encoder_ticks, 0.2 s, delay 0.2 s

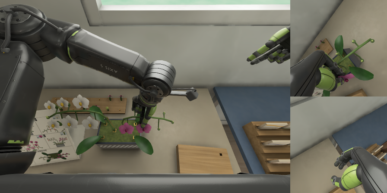R joints 120 75 -95 103 -84 99 -84, 429 -367 435, -1 55 -83, 44 -74 -50, 25, tips 15 27 124, 23 67 125, 6 67 125, -10 40 66, -21 39 60. L joints 104 9 -99 119 -84 92 -74, 269 3 275, -50 22 -84, -87 -8 49, 0, tips 12 -34 125, 22 -45 124, 6 -47 123, -10 -43 56, -22 -41 51. Torso joints 445. Base. Head 0 54. Camera 92 -3 684, 58 0 -81, 0 -100 0
3417,2896,969,3216,1091,3177,1095,25,15,27,124,23,67,125,6,67,125,-10,40,66,-21,39,60,3228,2147,918,3404,1090,3092,1204,0,12,-34,125,22,-45,124,6,-47,123,-10,-43,56,-22,-41,51,445,0,0,2048,2049,2666

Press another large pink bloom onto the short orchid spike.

3418,2895,969,3215,1091,3178,1095,25,15,27,124,23,67,125,6,66,125,-10,41,66,-21,39,59,3233,2151,921,3411,1094,3096,1206,0,18,-63,113,20,-38,121,5,-42,119,-11,-43,57,-21,-41,51,444,0,0,2048,2049,2666
